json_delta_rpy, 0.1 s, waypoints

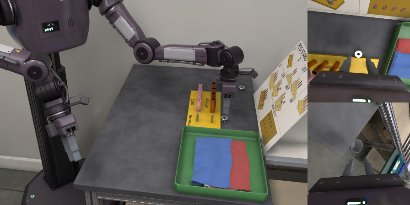R 574 -193 943, 53 0 -85, 85 0 53, 31. L 608 426 892, 0 0 -100, 68 -74 0, 44. Base. Camera 1357 -510 1604, -68 53 -51, 62 79 -1

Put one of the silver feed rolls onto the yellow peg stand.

{"right": {"position": {"x": 0.2, "y": 0.2, "z": -0.1}, "rotation": {"roll": 0.1, "pitch": -0.4, "yaw": 0.0}}, "left": {"position": {"x": -0.5, "y": 0.0, "z": -18.8}, "rotation": {"roll": 0.0, "pitch": 0.1, "yaw": 0.0}}, "base": {"forward": -0.1, "left": 0.3, "turn_left": 0.0}}
